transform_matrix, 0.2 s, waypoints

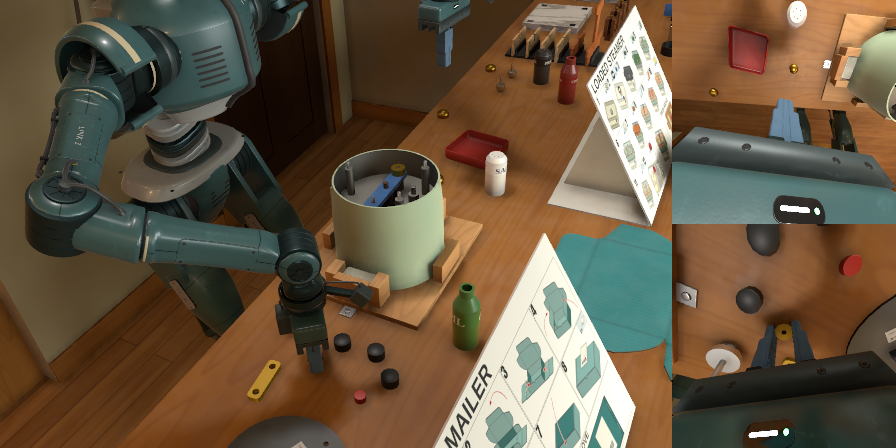R 452 -313 5, 0 0 -100, 63 -78 0, 22. L 425 268 257, -1 0 -100, -16 -99 0, 0. Base. Camera 882 -836 761, -45 66 -60, 86 50 -10
right matrix: 0.776 0.631 -0.002 0.452 0.631 -0.776 0.003 -0.313 0.000 -0.004 -1.000 0.005; gripper: 0.022
left matrix: 0.988 -0.156 -0.006 0.425 -0.156 -0.988 0.003 0.268 -0.006 -0.003 -1.000 0.257; gripper: 0.000
base: 0.000 0.000 0.000

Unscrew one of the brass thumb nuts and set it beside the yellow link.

right matrix: 0.774 0.633 0.000 0.453 0.633 -0.774 0.004 -0.313 0.002 -0.003 -1.000 0.004; gripper: 0.000
left matrix: 0.988 -0.156 -0.006 0.425 -0.156 -0.988 0.003 0.268 -0.006 -0.002 -1.000 0.257
